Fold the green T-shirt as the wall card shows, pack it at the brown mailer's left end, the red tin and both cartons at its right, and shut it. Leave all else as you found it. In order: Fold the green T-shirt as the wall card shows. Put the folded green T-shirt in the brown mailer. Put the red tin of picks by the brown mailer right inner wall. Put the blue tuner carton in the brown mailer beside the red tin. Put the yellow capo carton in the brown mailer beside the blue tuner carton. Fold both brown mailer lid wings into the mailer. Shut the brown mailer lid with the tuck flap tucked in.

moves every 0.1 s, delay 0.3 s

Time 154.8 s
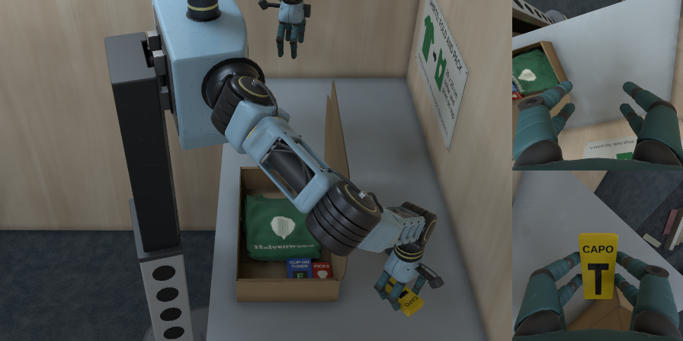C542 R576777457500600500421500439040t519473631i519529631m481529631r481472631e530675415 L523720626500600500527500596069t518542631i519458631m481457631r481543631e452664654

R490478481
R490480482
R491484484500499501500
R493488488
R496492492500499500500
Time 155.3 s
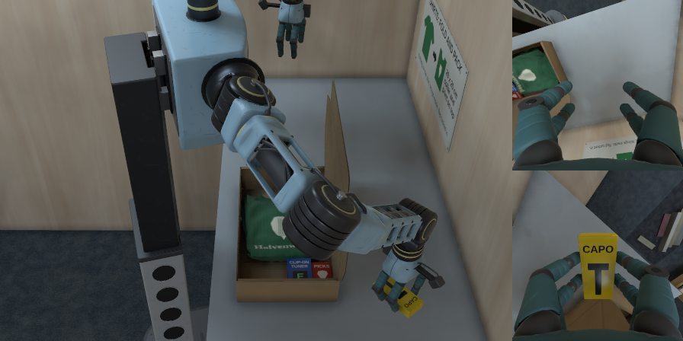C542 R572768450501600500423501437040t519473631i519529631m481529631r481472631e522671410 L523720626500600500527500596069t518542631i519458631m481457631r481543631e452664654

hold
hold
hold
hold
B495501498
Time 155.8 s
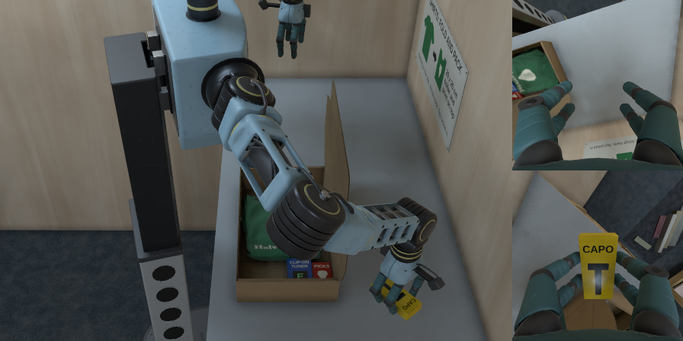C542 R570763445500600500423500436040t519473631i519529631m481529631r481472631e516668407 L523720626500600500527500596069t518542631i519458631m481457631r481543631e452664654

B485503494
R497499500 B474505489
B463507485
B454508482
B446510478
B440512475
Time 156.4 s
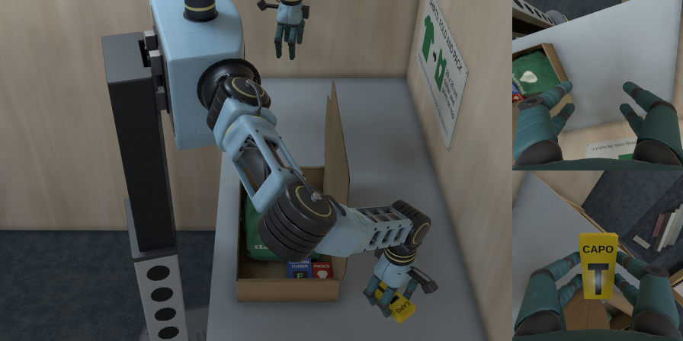C542 R562763442500600500422500438040t519473631i519529631m481529631r481472631e503668405 L519720624499600500529500596069t518542631i519458631m481457631r481543631e445664653

B435513473
B431513472
B430514472
R498499500 B431514472
B433514473
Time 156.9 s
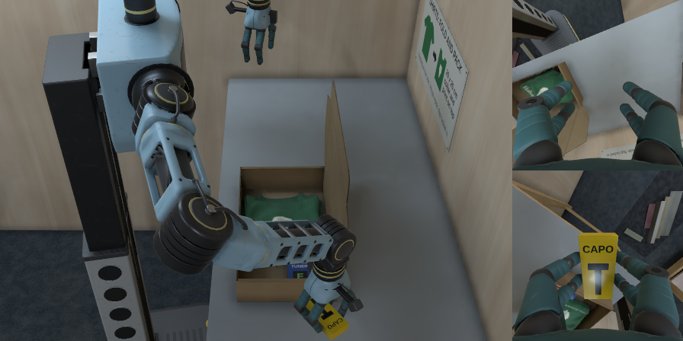C542 R523763433500600500417500444040t519473631i519529631m481529631r481472631e461668400 L496720617500600500537500593069t518542631i519458631m481457631r481543631e425664653

B437512474
B443511476
B450510479
B459508483
B469506487
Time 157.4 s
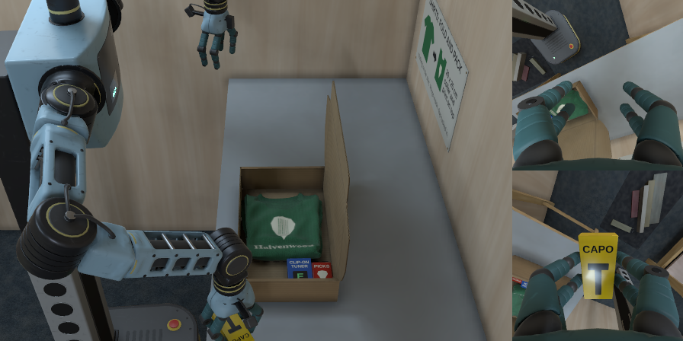C542 R478763426501600500412501453040t519473631i519529631m481529631r481472631e415668400 L469720613500600500546500589069t518542631i519458631m481457631r481543631e404664654

B479504492
B490502496
hold
hold
hold
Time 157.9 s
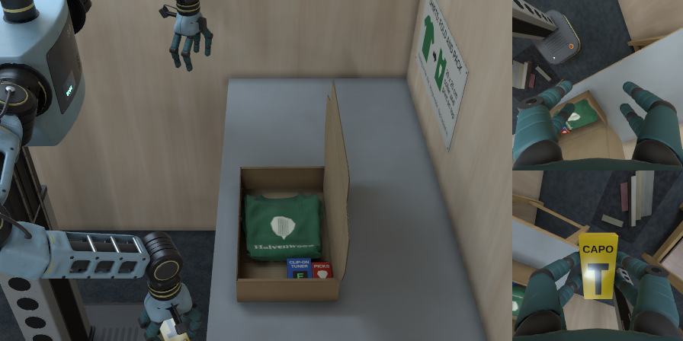C542 R456763424501600500410501457040t519473631i519529631m481529631r481472631e396668401 L456719611500600500550500586069t518542631i519458631m481457631r481543631e395664656

hold
hold
R500498505500498500500
R505499509500496500500
R511499515500492500500
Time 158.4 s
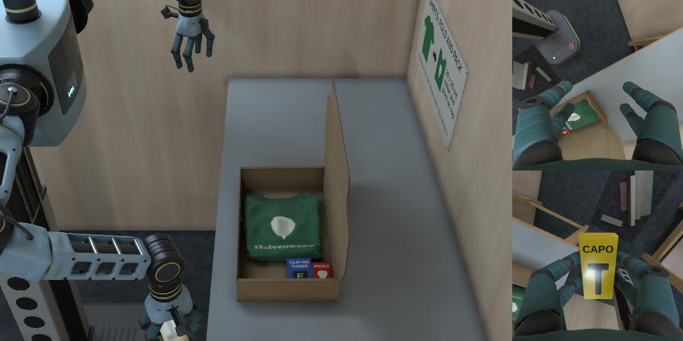C542 R457763424500600500410500457040t519473631i519529631m481529631r481472631e395668401 L457720611499600500551500586069t518542631i519458631m481457631r481543631e394664656

R514500520500490500500
R515499525500488500500
R516498527500487500500
R517498529500486499500
R518498529500486499500
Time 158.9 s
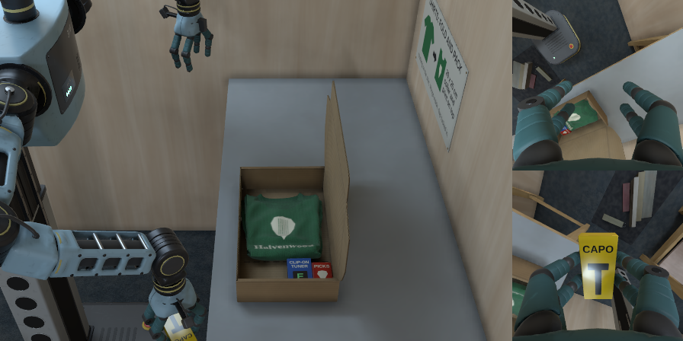C542 R460763428500600500413500451040t519473631i519529631m481529631r481472631e399669401 L457720611500600500551500586069t518542631i519458631m481457631r481543631e395664656

R518499529500486499500
R518499529500486500500
R518499529500485500500
R518499529500485500500
R518499529500486499500
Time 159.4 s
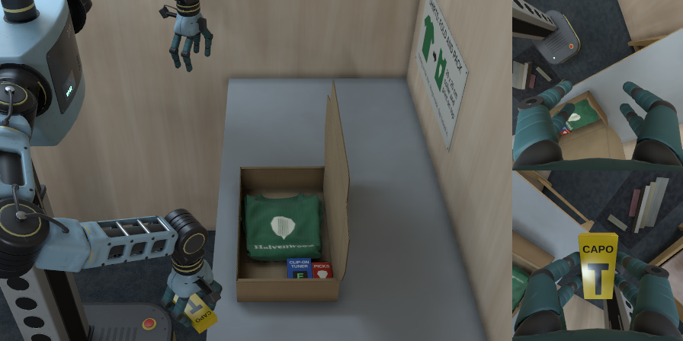C542 R467763440501600500424500435040t519473631i519529631m481529631r481472631e409673404 L456720611500600500551500586069t518542631i519458631m481457631r481543631e394664656

R518499529500486499500
R518499529500486500500
R518499529500485500500
R518499529500486500500e527503519
R518499530500486499500
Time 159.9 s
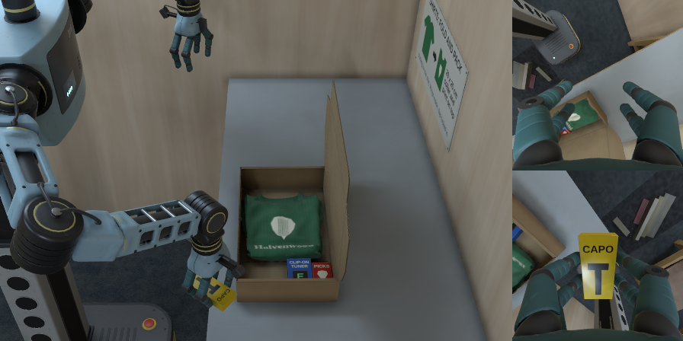C542 R475763452500600500440500420040t519473631i519529631m481529631r481472631e420676409 L456720611500600500551500586069t518542631i519458631m481457631r481543631e394664656

R517499530501487499500
R518499529501487499500
R517499529500488500500
R518499529500488500500
R518499529500488500500
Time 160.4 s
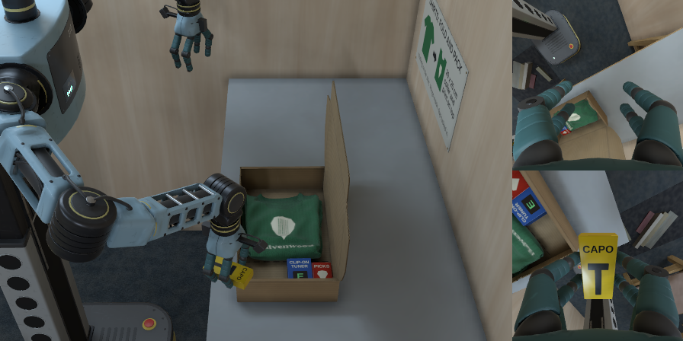C542 R484763464500600500457500409040t519473631i519529631m481529631r481472631e431678417 L457720611500600500551500586069t518542631i519458631m481457631r481543631e394664656

R518499529500488499500
R517499529500488499500
R517500529500488499500
R517500529500488499500
R517500529500488499500
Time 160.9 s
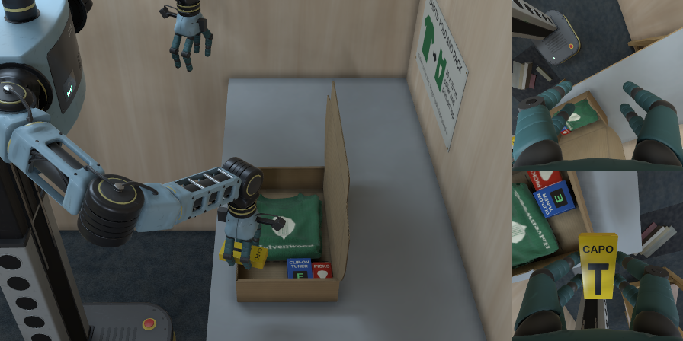C542 R493763478500600500476500403040t519473631i519529631m481529631r481472631e442681429 L457720611500600500551500586069t518542631i519458631m481457631r481543631e394664656

R516499527500489500500
R515499525501490500500
R512499520501492500500
R509500516501493499500
R505500509500496499500
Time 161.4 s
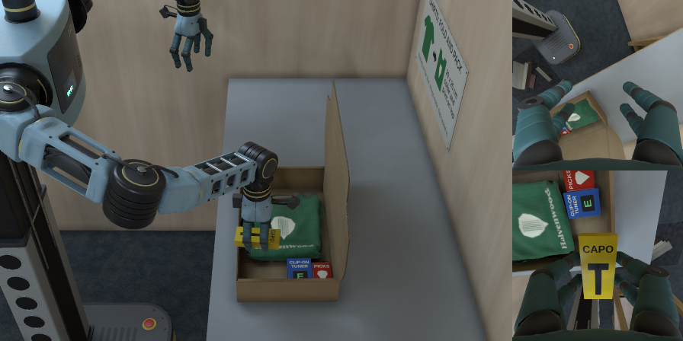C542 R500763489500600500491500400040t519473631i519529631m481529631r481472631e447682439 L457720611500600500551500586069t518542631i519458631m481457631r481543631e394664656

hold
hold
R499499499
hold
hold
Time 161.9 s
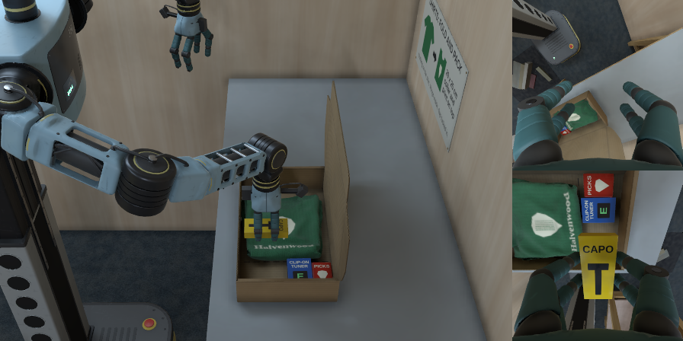C542 R504763495500600500500500400040t519473631i519529631m481529631r481472631e450683446 L456720611500600500551500586069t518542631i519458631m481457631r481543631e394664656

R499501499 L499502499
R498507499e501507501 L499508499e502508500
R498517499e501516502 L499517499e502517500
R499526499e501525502 L499526499e502525500
R499531499e501529503 L499530499e502527500
R499530499e500529503 L499529499e502527500
R499528499e500528502 L499527499e502526500
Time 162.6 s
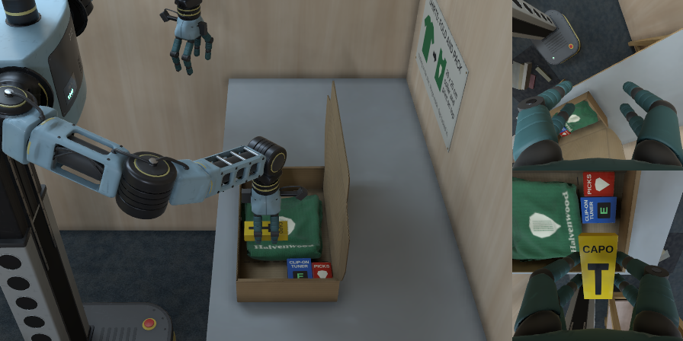C542 R504767495500600500500500400040t519473631i519529631m481529631r481472631e450685446 L456724611500600500551500586069t518542631i519458631m481457631r481543631e394666656

R499525499e500527501 L499525499e502526500
R499522499e501525500 L498523499e502526500
R498515499e501520499 L498516499e502522500
hold
hold
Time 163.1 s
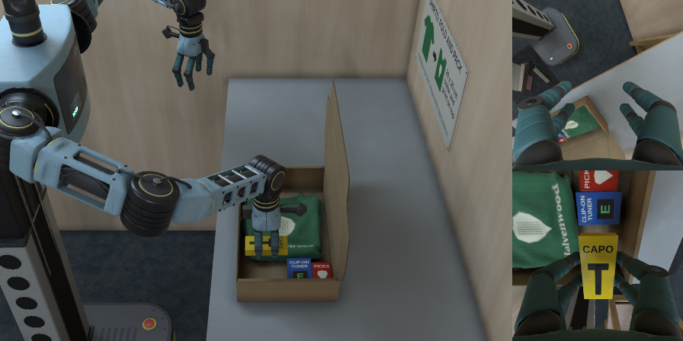C542 R504780495500600500500500400040t519473631i519529631m481529631r481472631e450699446 L457737611500600500551500586069t518542631i519458631m481457631r481543631e394680656

R499500499
hold
L499500499
hold
hold
R499503499
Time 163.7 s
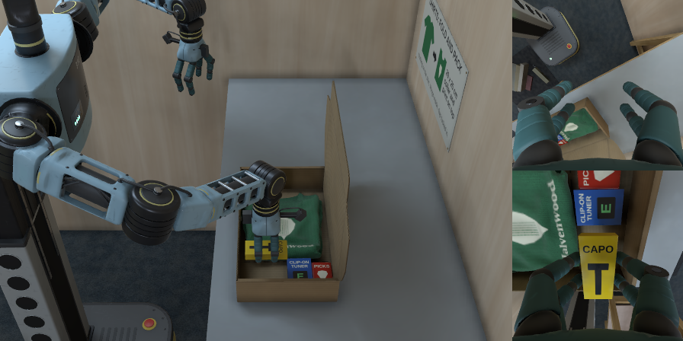C542 R504782495500600500500500400040t519473631i519529631m481529631r481472631e450702446 L456739611500600500551500586069t518542631i519458631m481457631r481543631e394683656

R498507499
R498514499
R498519499
R499523499
R499525499500500501500
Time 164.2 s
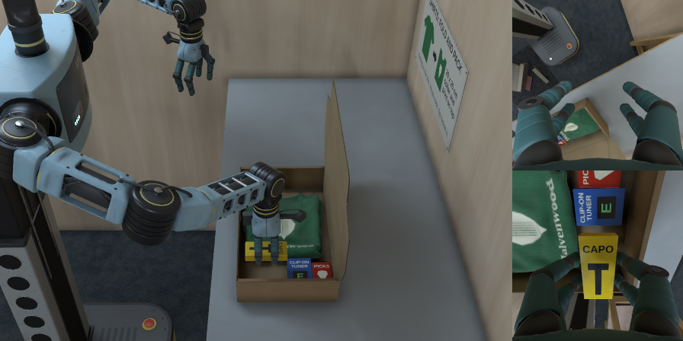C542 R504784495500600500500500400040t519473631i519529631m481529631r481472631e450703446 L457739611500600500551500586069t518542631i519458631m481457631r481543631e394683656

R499524499
R498524499
R498524499
R498524499
R499520499
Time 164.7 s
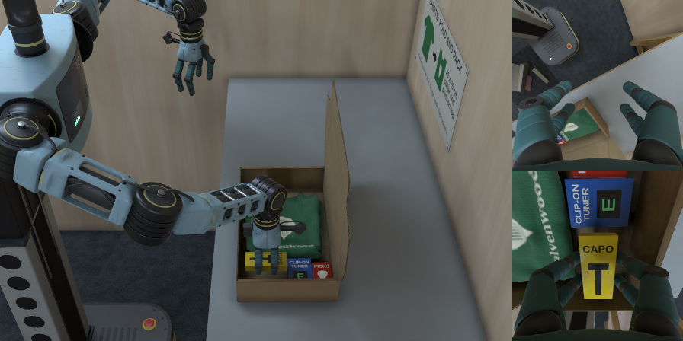C542 R504793495499600500500500400040t519473631i519529631m481529631r481472631e450707450 L457739611500600500551500586069t518542631i519458631m481457631r481543631e394683656

R499515499
R499508500
R499503499500500499500
hold
hold
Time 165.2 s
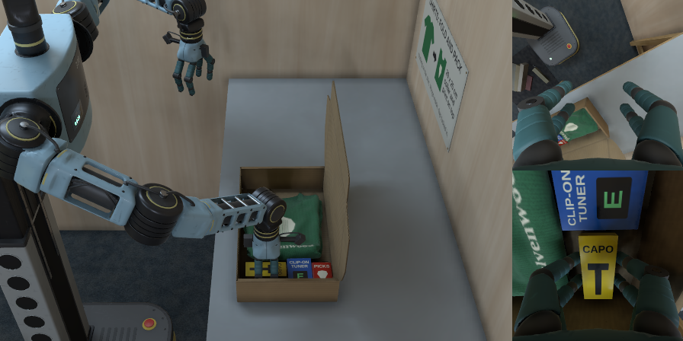C542 R504802495499600500500500400040t519473631i519529631m481529631r481472631e449712454 L457739611500600500551500586069t518542631i519458631m481457631r481543631e394683656

hold
R499500499
R499501499
R499503499
R499504500
R499505500
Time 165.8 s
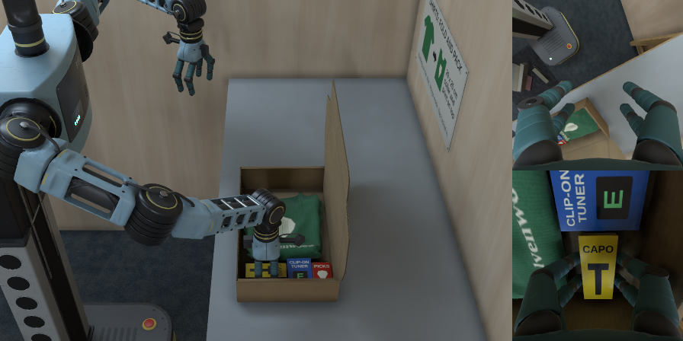C542 R504803495500600500500500400040t519473631i519529631m481529631r481472631e449712455 L457739611500600500551500586069t518542631i519458631m481457631r481543631e394683656

R499506499t500507499i500489498m500489498r500511498
R499505499
R499504499
R499499499
R499499498500500500500
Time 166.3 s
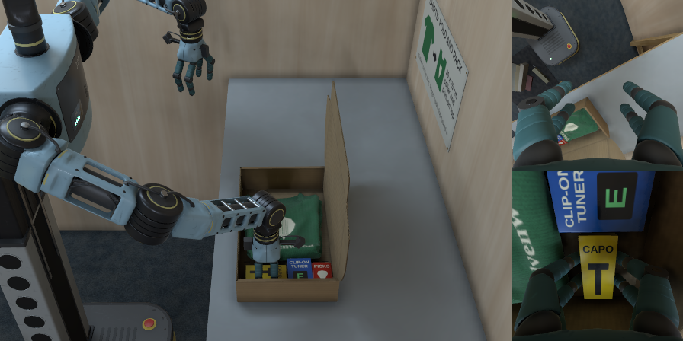C542 R504805495500600500500500400040t519473631i519529631m481529631r481473631e449713456 L456739611500600500551500586069t518542631i519458631m481457631r481543631e394683656

hold
hold
hold
hold
Rt500507498
